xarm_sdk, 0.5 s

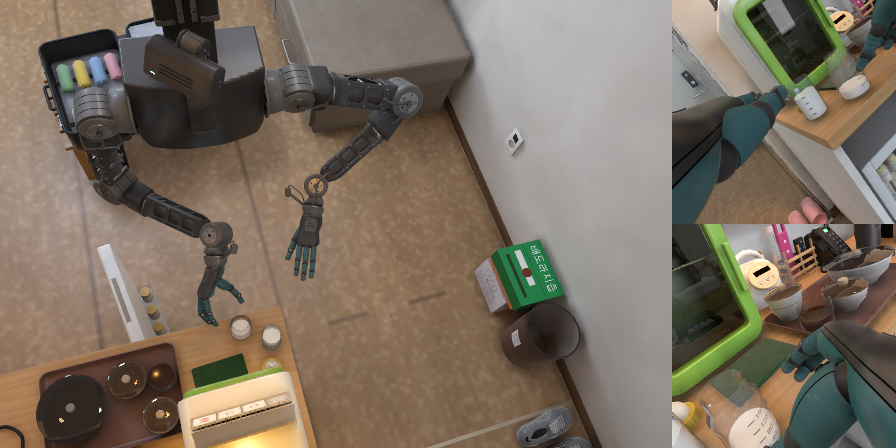R 485 -25 669, 68 39 -62, 51 -86 1, 82, tips 15 -2 124, 21 95 126, 4 95 125, -13 95 122. L 364 221 668, 37 -13 -92, -87 30 -39, 29, tips 55 -104 74, 26 -143 97, 4 -153 102, -18 -145 97. Base. Camera 944 -30 2274, -37 21 -90, 25 96 13
right.set_servo_cartesian([484.9, -25.4, 668.7, 179.0, -51.7, 31.4])
right.set_gripper_position(723)
right.move_thumb(15.3, -1.6, 124.3)
right.move_index(21.3, 95.3, 125.5)
right.move_middle(3.9, 94.9, 124.9)
right.move_ring(-12.8, 95.4, 121.5)
left.set_servo_cartesian([363.8, 220.7, 667.8, -157.1, -0.4, -108.9])
left.set_gripper_position(261)
left.move_thumb(55.1, -104.0, 73.9)
left.move_index(26.5, -143.5, 96.9)
left.move_middle(4.3, -153.4, 102.0)
left.move_ring(-18.0, -145.1, 97.1)
base.move(0.0, 0.0, 0.0)

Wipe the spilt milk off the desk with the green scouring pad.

right.set_servo_cartesian([402.6, -68.5, 702.5, 178.9, -51.7, 31.4])
right.set_gripper_position(786)
right.move_thumb(15.2, -5.3, 124.4)
right.move_index(21.4, 99.2, 125.5)
right.move_middle(3.8, 99.5, 125.2)
right.move_ring(-12.9, 100.0, 121.6)
left.set_servo_cartesian([363.8, 220.8, 667.8, -157.1, -0.3, -108.9])
left.set_gripper_position(256)
left.move_index(26.4, -143.4, 97.0)
left.move_middle(4.0, -153.7, 101.9)
left.move_ring(-18.1, -145.2, 97.0)
